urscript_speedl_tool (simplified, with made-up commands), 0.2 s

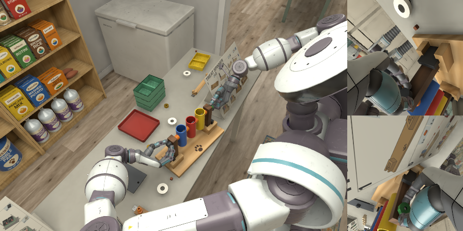R 153 921 848, -69 1 -72, 7 100 -5, 11, tips 19 37 153, 25 81 155, 9 56 79. L -82 924 600, 69 0 72, -63 -49 60, 17, tips 24 -37 153, 33 -74 154, 9 -75 154. Base. Camera 1907, -4 76 65, 100 6 0

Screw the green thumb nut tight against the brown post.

right: speedl(in_tool([0.000, 0.000, 0.000, 0.00, 0.00, 0.00]), a=5)
right: rq_move(255)
right: set_thumb([-0.041, -0.098, 0.030])
right: set_index([-0.009, 0.099, 0.032])
right: set_middle([0.000, 0.000, 0.000])
left: speedl(in_tool([0.000, 0.000, 0.000, 0.00, 0.00, 0.00]), a=5)
left: rq_move(250)
left: set_thumb([0.000, 0.000, 0.000])
left: set_index([0.000, 0.000, 0.000])
left: set_middle([0.000, 0.000, 0.000])
set_base([0.000, 0.000, 0.00])
